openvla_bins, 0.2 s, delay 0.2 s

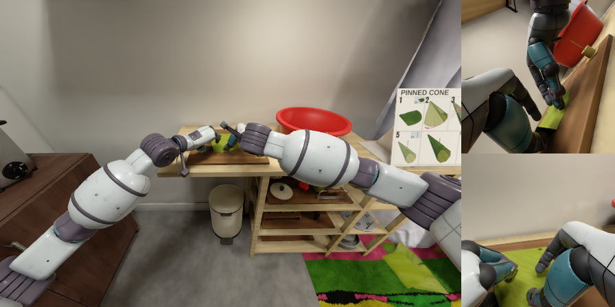R -9 -44 689, -50 40 77, 39 -69 61, 16, tips 21 33 153, 23 83 155, 9 55 93. L -78 -41 679, 21 17 96, -70 72 2, 9, tips 21 -37 152, 23 -80 154, 9 -54 92. Base. Head 0 36. Camera 403, 0 -81 -58

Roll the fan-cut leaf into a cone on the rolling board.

128 128 128 128 128 128 41 128 128 128 128 128 128 128 128 128 126 129 128 128 128 128 8 128 126 128 128 131 128 128 128 128 128 128 128 128 128
